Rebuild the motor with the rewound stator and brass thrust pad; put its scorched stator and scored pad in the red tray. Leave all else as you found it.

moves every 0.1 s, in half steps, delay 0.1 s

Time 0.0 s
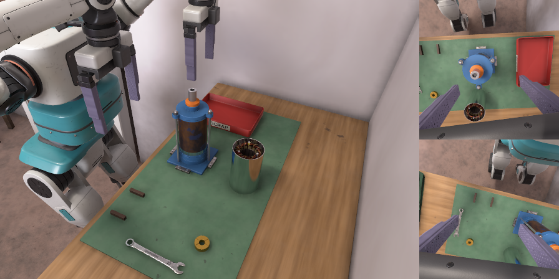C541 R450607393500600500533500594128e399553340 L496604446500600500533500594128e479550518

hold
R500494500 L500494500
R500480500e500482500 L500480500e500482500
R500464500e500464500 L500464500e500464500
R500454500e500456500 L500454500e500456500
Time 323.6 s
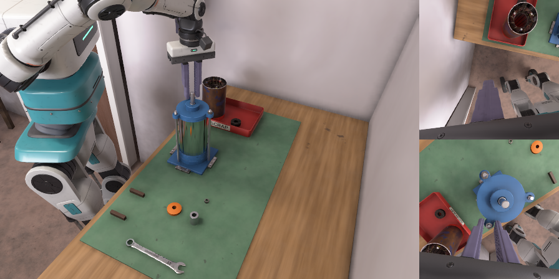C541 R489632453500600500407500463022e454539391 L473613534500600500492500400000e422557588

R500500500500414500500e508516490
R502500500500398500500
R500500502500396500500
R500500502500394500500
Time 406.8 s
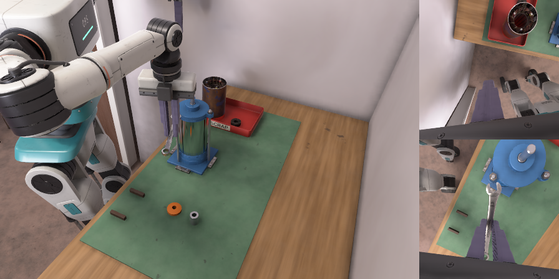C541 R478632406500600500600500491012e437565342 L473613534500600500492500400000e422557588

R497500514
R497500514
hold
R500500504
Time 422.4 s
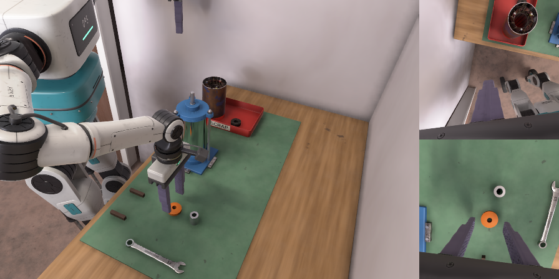C541 R479675383500600500457500410060e429580334 L473613534500600500492500400000e422557588

hold
hold
R502522498500500500497
R502542498
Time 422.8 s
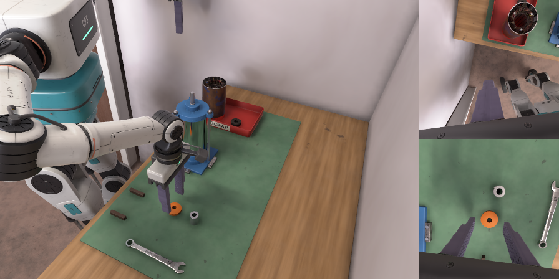C541 R479675383500600500457500410060e428580334 L473613534500600500492500400000e422557588

R502544500
R502534500
R500518500e506502506
Re502496502
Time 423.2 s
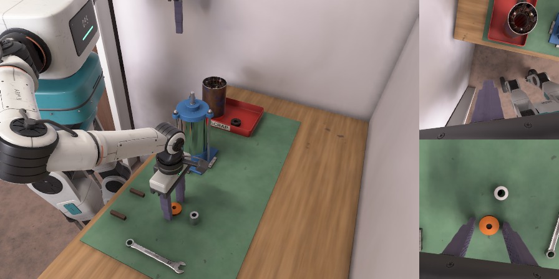C541 R479684383500600500457500410057e431583335 L473613534500600500492500400000e422557588

R500500500
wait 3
R500500500500500500460
R500500500500500500460
R500500500500500500460
hold
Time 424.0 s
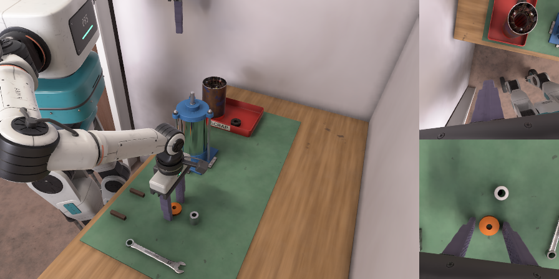C541 R479684383500600500457500410057e431583336 L473613534500600500492500400000e422557588

hold
R500500500500500500460
hold
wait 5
R500478504500496500500
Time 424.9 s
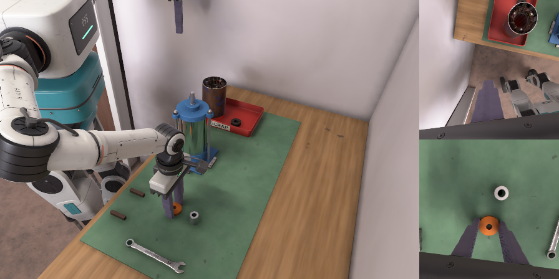C541 R479684383500600500457500410041e431583336 L473613534500600500492500400000e422557588

R503452512500492500500
R503434528500480500500
R504426544500470502500
R506424552500464502500e525464519
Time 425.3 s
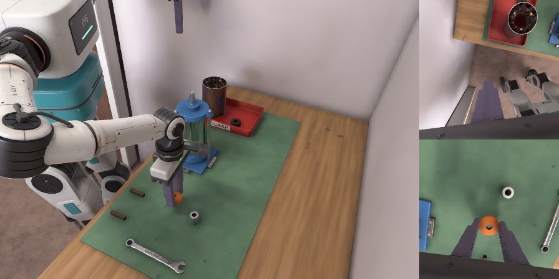C541 R480673387501600500468500405041e431580335 L473613534500600500492500400000e422557588

R508424554500464500500e527464521
R506424554500464500500
R504426554500462502500
R506426554500462502500
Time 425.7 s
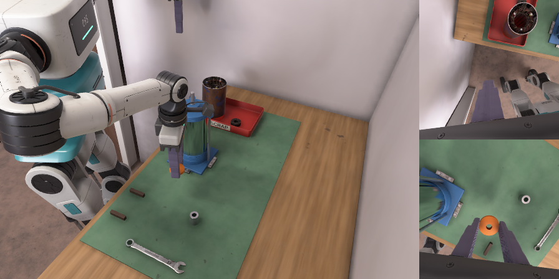C541 R481656399500600500495500400041e436573340 L473613534500600500492500400000e422557588

R508424554500464500500
R506426554500464500500
R506426554500464500500e526460537
R508426554500464500500
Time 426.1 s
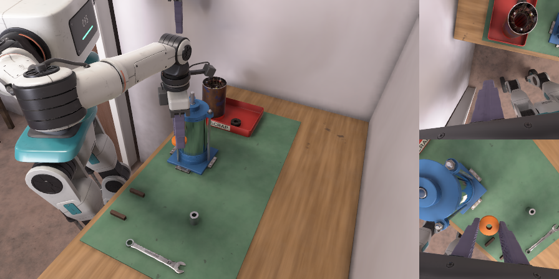C541 R483639411500600500524500403041e443566346 L473613534500600500492500400000e422557588

R506428554500464500500
R506434554500464502500
R506438554500464500500
R506446554502464500500
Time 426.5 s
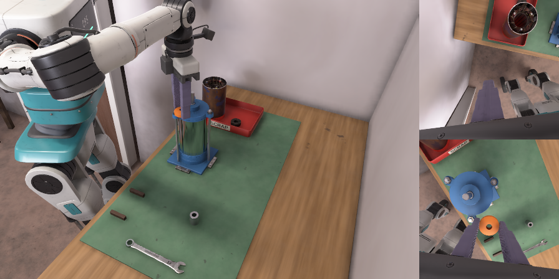C541 R484624423500600499550500413041e448558356 L473613534500600500492500400000e422557588

R506454550502466500500
R506470540500472500500
R505486528500480500500
R503496514
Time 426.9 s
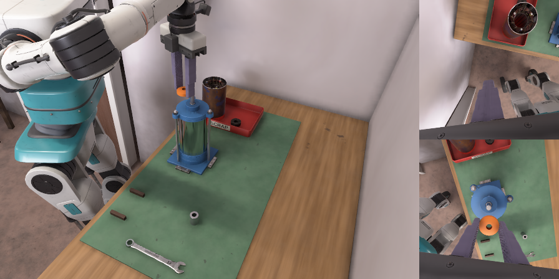C541 R485615433500600500569500427041e453554365 L473613534500600500492500400000e422557588

R500500504
hold
hold
R510504510
R519506519
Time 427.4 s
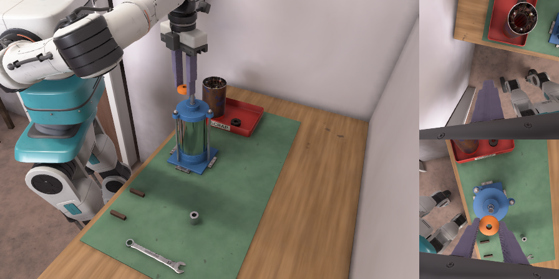C541 R485615434500600500570500429041e454554366 L473613534500600500492500400000e422557588

R523508523
R521506519
R513504511
hold
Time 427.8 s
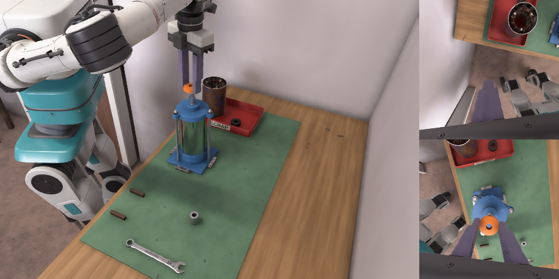C541 R490616438499600500570500429041e457554371 L473613534500600500492500400000e422557588

hold
hold
R500506500
R500512500
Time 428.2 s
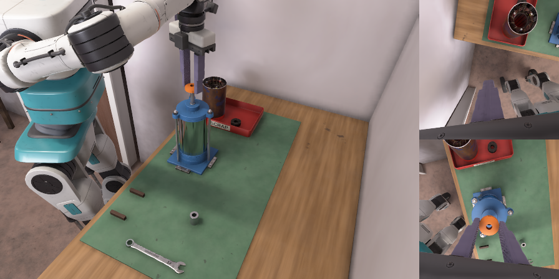C541 R490616439500600500570500429041e457554372 L473613534500600500492500400000e422557588

R500514500e498496498
R500514500e498498498
R500512500500498500500
R500512500
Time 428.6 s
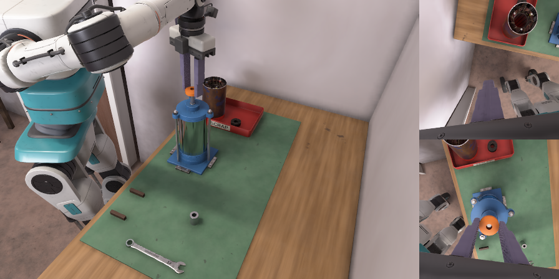C541 R490620439500600500570500429041e457554372 L473613534500600500492500400000e422557588

R500506500
hold
hold
R500516500
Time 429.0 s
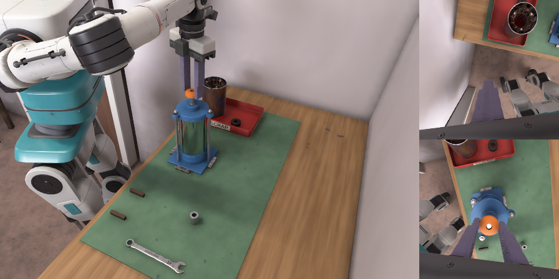C541 R490621439500600500571500429041e457555371 L473613534500600500492500400000e422557588

R500532500
R500536500
R500530500500500500517
R500516500
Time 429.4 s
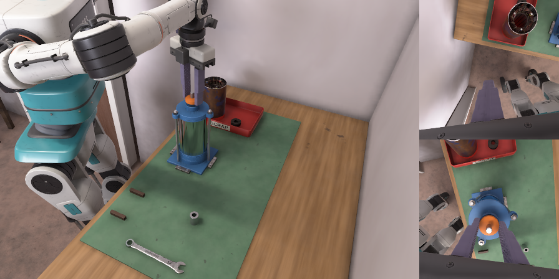C541 R490627439500600500571500429041e458558371 L473613534500600500492500400000e422557588

R500506500
hold
hold
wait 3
R500478500
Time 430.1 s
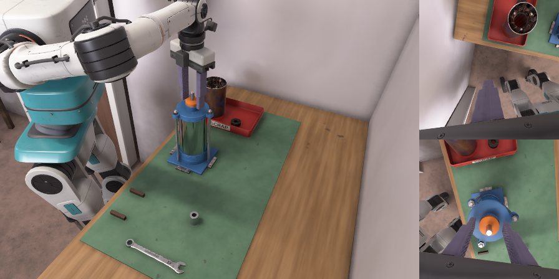C541 R490628439500600500571500429058e458559371 L473613534500600500492500400000e422557588

R500456496500500500496
R501446484
R502446466500500500486
R503472436
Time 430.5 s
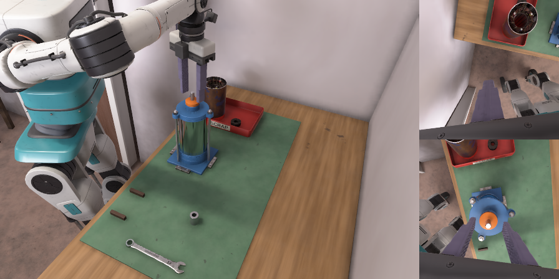C541 R490621437500600500571500429053e457556370 L473613534500600500492500400000e422557588

R504504416
R504536414
R504556422e469528443
R503566428
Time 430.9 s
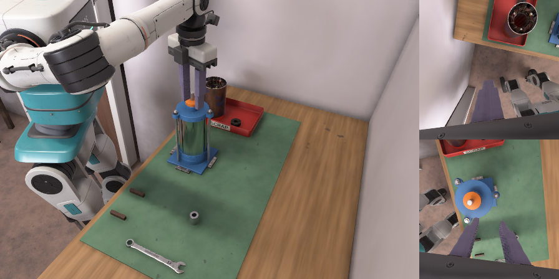C541 R491620421500600500571500429044e450559358 L473613534500600500492500400000e422557588

R503570432
R503572432
R503570432
R503570434
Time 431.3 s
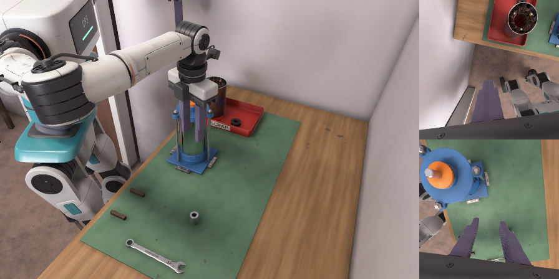C541 R492636405500600500571500429044e444566348 L473613534500600500492500400000e422557588

R503570434
R505570432
R505570432
R505570432e471522477
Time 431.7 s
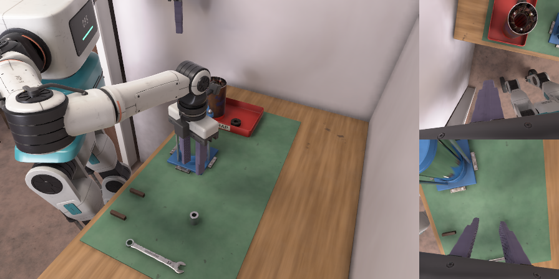C541 R493651390499600500571500429044e438574341 L473613534500600500492500400000e422557588

R503568434e477518483
R503558444
R502546456
R501526474
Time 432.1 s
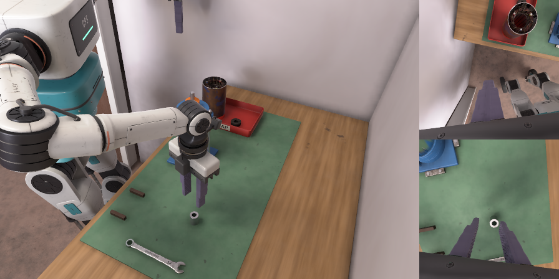C541 R494666376499600500571500429044e433579337 L473613534500600500492500400000e422557588

hold
hold
hold
hold
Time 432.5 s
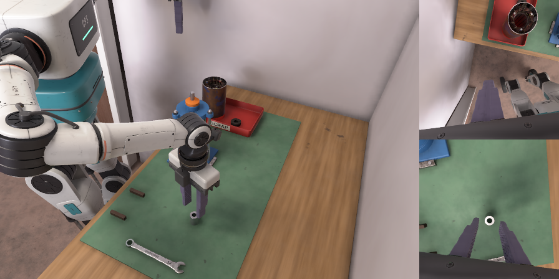C541 R494669373500600500571500429044e432580336 L473613534500600500492500400000e422557588

R500518500500500500497
R500536500
R502546500
R502548500
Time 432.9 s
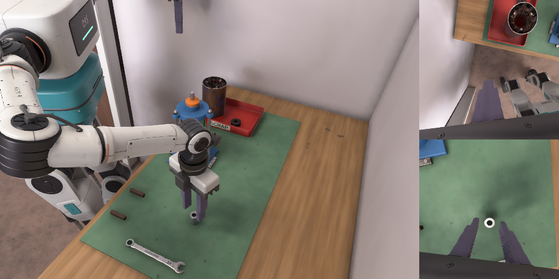C541 R494674373500600500571500429044e433582337 L473613534500600500492500400000e422557588

R500540500
R500528500
R500514500
hold
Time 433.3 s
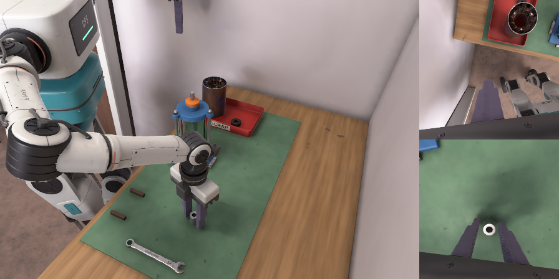C541 R494682373499600500571500429041e435585338 L473613534500600500492500400000e422557588

R500500500
hold
R500500500500500500460
hold
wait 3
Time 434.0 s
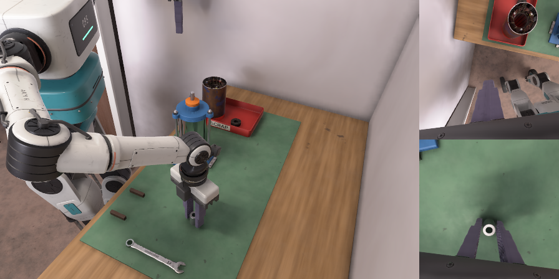C541 R494682373500600500571500429023e435585338 L473613534500600500492500400000e422557588

hold
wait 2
R500476506500498500500
R499452516500494500500
R498432536500486500500
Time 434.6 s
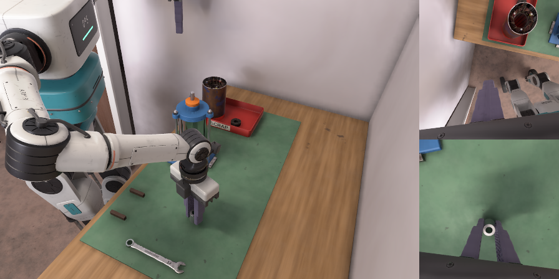C541 R494679374500600500572500430023e435584338 L473613534500600500492500400000e422557588

R497424556500478500500e512468509
R497420568500474500500
R495420572500472500500
R495420572500472502500
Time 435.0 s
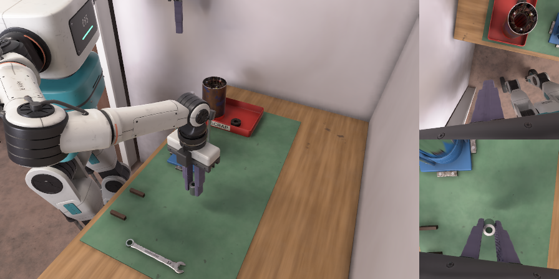C541 R493662386501600500582499443023e436578339 L473613534500600500492500400000e422557588

R495420572500472502500
R497422570500472500500
R497422570502472500500
R495422572502470502500e530456541
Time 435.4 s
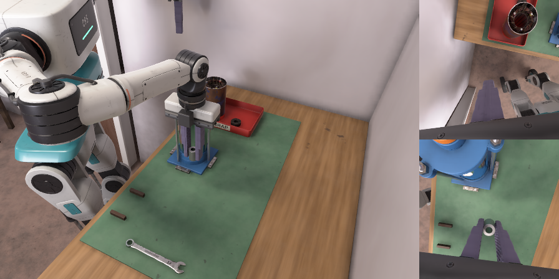C541 R492644402501600499593499463023e442572345 L473613534500600500492500400000e422557588

R495422572500472502500e530456545
R497420570500472500500e528462545
R497420570500472500500e526462547
R495424570500472500500
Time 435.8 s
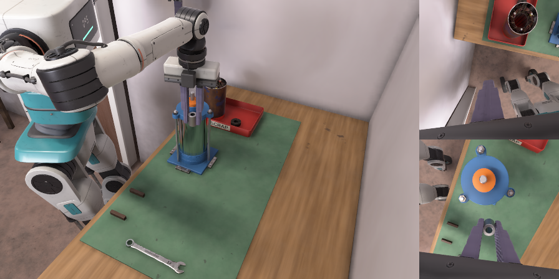C541 R491627418500600500599500484023e449563354 L473613534500600500492500400000e422557588

R497430570500472500500
R499450560500476500500
R498474546502482500500
R499490524502490500500
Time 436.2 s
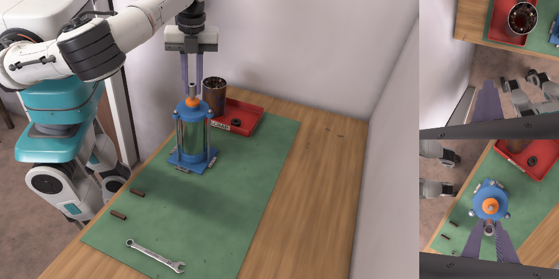C541 R491614432500600499600500504023e454555366 L473613534500600500492500400000e422557588

R498498508
hold
hold
R500504508
R501506516
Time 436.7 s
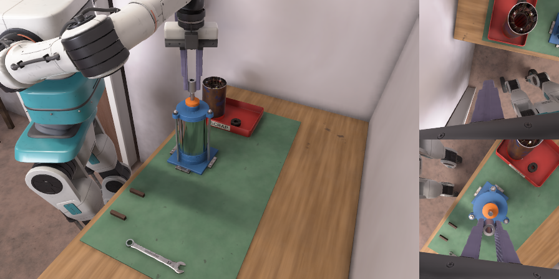C541 R490613434500600500600500506023e455555368 L473613534500600500492500400000e422557588

R501506520
R499506520
R499504512
hold
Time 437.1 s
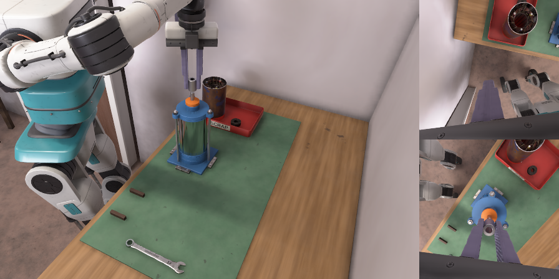C541 R490615438500600500600500506023e457555371 L473613534500600500492500400000e422557588

hold
R500506500
R500512500
R500514500
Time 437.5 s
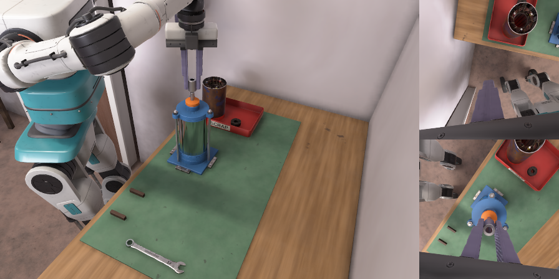C541 R490616439500600500600500506023e457555372 L473613534500600500492500400000e422557588

R500512500
R500512498
R500510498
R500506500
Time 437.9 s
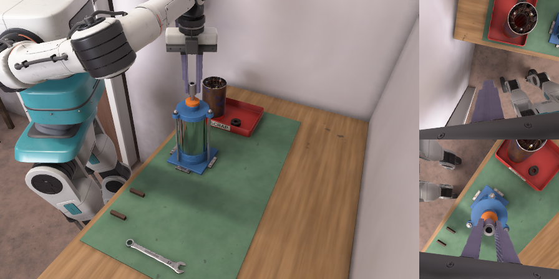C541 R490619439500600500600500506023e458557371 L473613534500600500492500400000e422557588

hold
hold
hold
R500510500
R500518500
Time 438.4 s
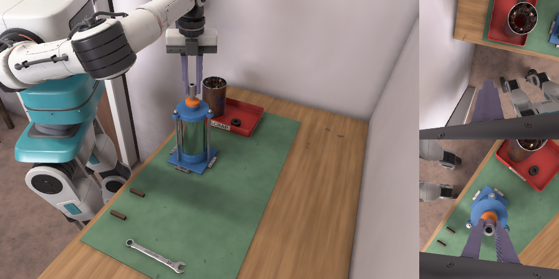C541 R490619439500600500600500506023e458557371 L473613534500600500492500400000e422557588

R500520500
R500516500500500500517
R500510500
hold
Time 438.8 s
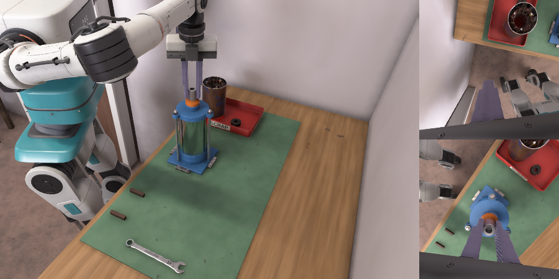C541 R490623439500600500600500506023e458559371 L473613534500600500492500400000e422557588

hold
hold
hold
R500480500e494484500
R500458500
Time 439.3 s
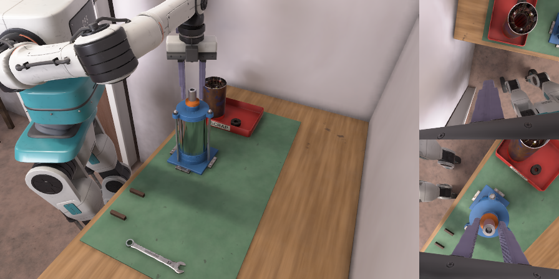C541 R490624439500600500600500506040e458559371 L473613534500600500492500400000e422557588

R500446500
R498442500500500500508
R482440497
R464444492500500500520
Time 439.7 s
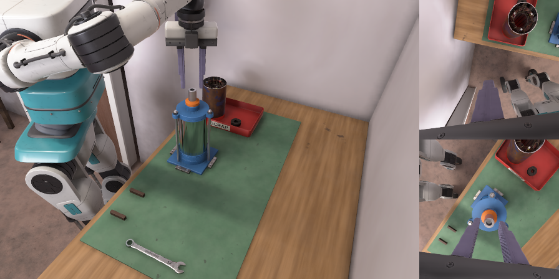C541 R490613439500600500600500506040e457554372 L473613534500600500492500400000e422557588

R447454486
R437462485500500500513
R433466485
R433466485498500502507e471478475
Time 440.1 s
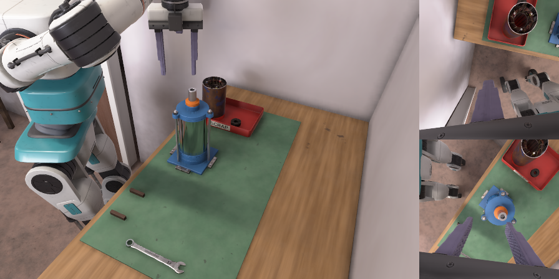C541 R479602436501600500600499506073e452549367 L473613534500600500492500400000e422557588

R441470487
R456478490
R476490493
hold
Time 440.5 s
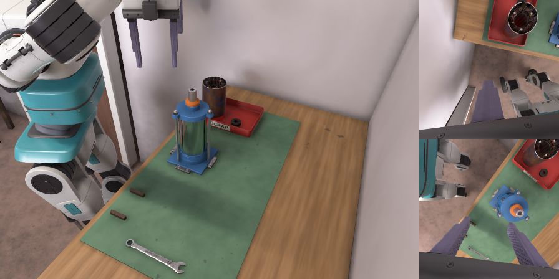C541 R467596433500600500600500506080e447545363 L473613534500600500492500400000e422557588

R500500500500500500500
hold
L500500500500500500540
L500500500500500500540
L500500500500500500540
L500500500500500500540
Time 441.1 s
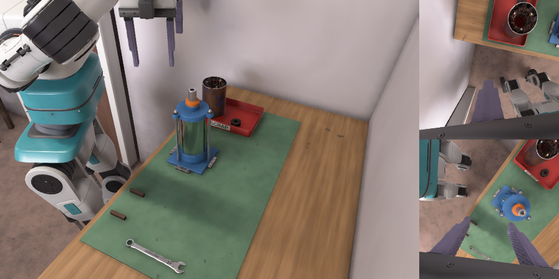C541 R466595433500600500600500506080e446545362 L473613534500600500492500400000e422557588

L500500500500500500540
L500500500500500500540
L500500500500500500540
L500500500500500500525
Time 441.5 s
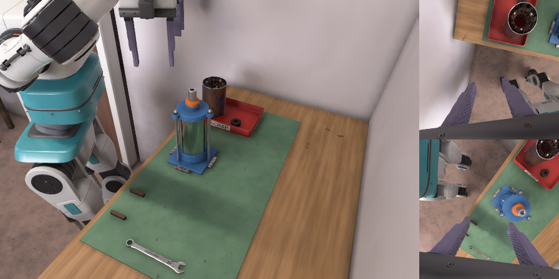C541 R466595433500600500600500506080e446545362 L473613534500600500492500400065e422557588

hold
hold
hold
hold
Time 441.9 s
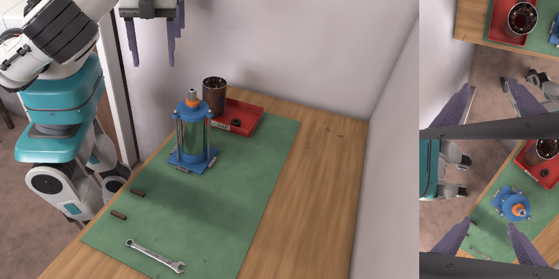C541 R466595433500600500600500506080e446545362 L473613534500600500492500400080e422557588

hold
hold
hold
hold
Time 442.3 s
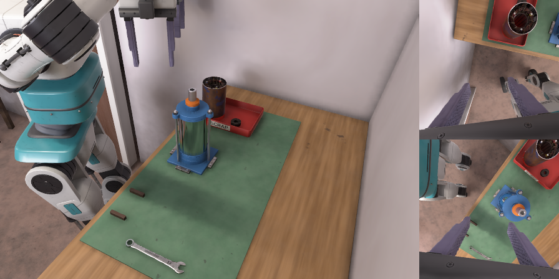C541 R466595433500600500600500506080e446545362 L473613534500600500492500400080e422557588

done
